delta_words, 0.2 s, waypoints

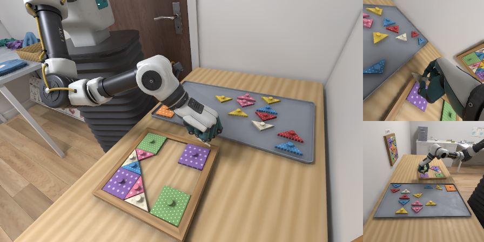R 23 369 349, 0 100 1, 95 0 -31, 3, tips 18 33 106, 19 59 108, 6 43 69, -10 41 62, -22 39 56. Base. Camera 440, -7 65 76, 99 11 0

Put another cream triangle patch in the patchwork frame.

R left 19 down 1 near 47 cw 9 close 1t500500499i500498499m500500501r500500500l501500501 B500500500
